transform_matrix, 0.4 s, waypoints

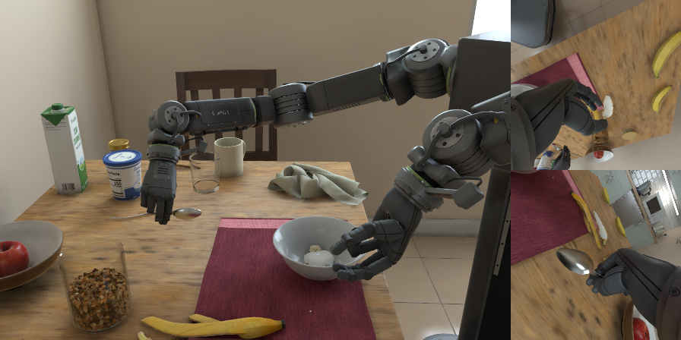R 588 -460 85, 17 -14 -98, 54 84 -3, 0, tips 13 46 99, 19 37 103, 4 32 99, -8 36 47, -18 35 43. L 572 -27 202, 87 -43 -23, 26 0 97, 24, tips 12 -21 104, 19 -58 105, 5 -58 105, -8 -34 56, -18 -33 50. Camera 970 274 539, -60 -70 -40, -75 66 -2
right matrix: -0.824 0.541 0.170 0.588 0.522 0.841 -0.143 -0.460 -0.220 -0.029 -0.975 0.085; gripper: 0.000; thumb: 0.013 0.046 0.099; index: 0.019 0.037 0.103; middle: 0.004 0.032 0.099; ring: -0.008 0.036 0.047; little: -0.018 0.035 0.043
left matrix: 0.418 0.261 0.870 0.572 0.901 0.003 -0.434 -0.027 -0.116 0.965 -0.234 0.202; gripper: 0.024; thumb: 0.012 -0.021 0.104; index: 0.019 -0.058 0.105; middle: 0.005 -0.058 0.105; ring: -0.008 -0.034 0.056; little: -0.018 -0.033 0.050

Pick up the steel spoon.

right matrix: -0.894 0.245 0.375 0.590 0.125 0.941 -0.316 -0.410 -0.430 -0.236 -0.871 0.147; gripper: 0.001; thumb: 0.018 0.069 0.082; index: 0.013 0.022 0.094; middle: 0.003 0.024 0.094; ring: -0.009 0.036 0.047; little: -0.018 0.036 0.043
left matrix: 0.462 0.231 0.856 0.579 0.881 -0.006 -0.474 -0.035 -0.104 0.973 -0.207 0.198; index: 0.019 -0.057 0.105; little: -0.018 -0.033 0.051
